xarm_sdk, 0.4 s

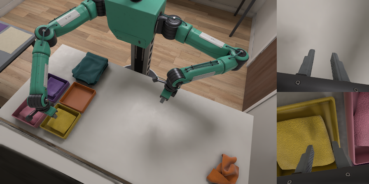R 778 -236 63, 0 -6 -100, -1 -100 6, 38. L 445 363 193, 9 -10 -99, -99 8 -9, 34. Base. Camera 935 379 1049, -47 -17 -86, -40 91 4
right.set_servo_cartesian([777.6, -235.9, 62.6, 176.6, 0.0, -0.3])
right.set_gripper_position(293)
left.set_servo_cartesian([445.0, 362.7, 192.8, -174.6, -5.2, -95.2])
left.set_gripper_position(259)
base.move(0.0, 0.0, 0.0)

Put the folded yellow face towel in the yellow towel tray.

right.set_servo_cartesian([778.2, -235.0, 55.3, 176.7, 0.0, -0.3])
left.set_servo_cartesian([444.9, 362.8, 192.8, -174.6, -5.2, -95.2])
